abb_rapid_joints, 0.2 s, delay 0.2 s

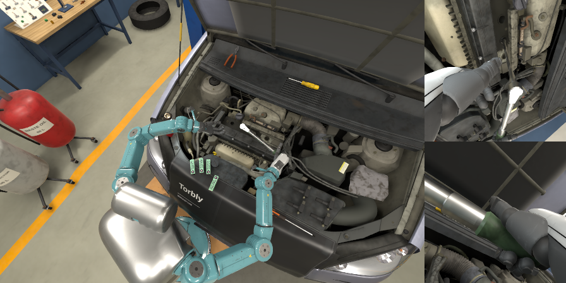R joints 76 30 -55 81 1 -45 71, 788 -194 1004, 72 13 -68, 69 -15 70, 0, tips 66 96 77, 21 32 71, 5 33 63. L joints 87 49 -59 103 -102 42 1, 662 124 1111, 63 -72 27, -25 15 96, 0, tips 64 -96 80, 23 -80 105, 5 -84 111. Torso joints 206. Base. Camera 247 -279 2006, 30 37 -88, 70 -71 -7
T_ROB_R: MoveAbsJ [76.5,30.2,-54.7,81.2,0.7,-45.4,71.1], vmax, fine, tool0;
T_ROB_R: g_MoveTo 0.0;
T_ROB_R: Set_thumb [66.4,96.4,76.6];
T_ROB_R: Set_index [21.0,32.0,71.2];
T_ROB_R: Set_middle [5.0,32.6,63.3];
T_ROB_L: MoveAbsJ [87.2,48.9,-58.6,102.6,-102.0,42.2,0.6], vmax, fine, tool0;
T_ROB_L: g_MoveTo 0.0;
T_ROB_L: Set_thumb [64.4,-95.6,79.8];
T_ROB_L: Set_index [23.2,-80.4,105.1];
T_ROB_L: Set_middle [4.6,-83.8,110.9];
Set_torso [206.1];
Set_base [0.0,0.0,0.0];

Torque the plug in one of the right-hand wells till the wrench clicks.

T_ROB_R: MoveAbsJ [77.3,30.3,-55.1,81.7,3.1,-47.0,69.7], vmax, fine, tool0;
T_ROB_R: Set_thumb [64.1,95.7,79.6];
T_ROB_R: Set_index [22.0,35.1,62.8];
T_ROB_R: Set_middle [5.3,38.8,54.9];
T_ROB_L: MoveAbsJ [87.2,49.0,-58.5,102.7,-101.7,42.2,0.4], vmax, fine, tool0;
T_ROB_L: Set_thumb [64.5,-95.4,80.1];
T_ROB_L: Set_index [23.1,-80.8,105.2];
Set_base [0.0,-0.1,0.0];
